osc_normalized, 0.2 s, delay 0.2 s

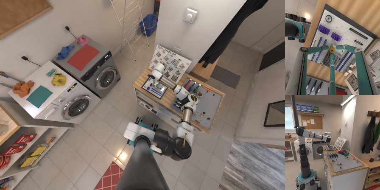R 563 71 83, 1 0 -100, 96 -28 1, 29, tips 0 -22 199, 18 10 199, -18 10 199. Base. Camera 37 17 1063, 33 13 -93, 37 -93 0

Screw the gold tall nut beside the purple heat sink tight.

[0.000, 0.000, 0.000, -0.004, 0.011, 0.653, 0.65, 0.000, 0.000, 0.000, 0.000, 0.000, 0.000, -0.007, 0.006, 0.006, 0.000, 0.000, 0.000]
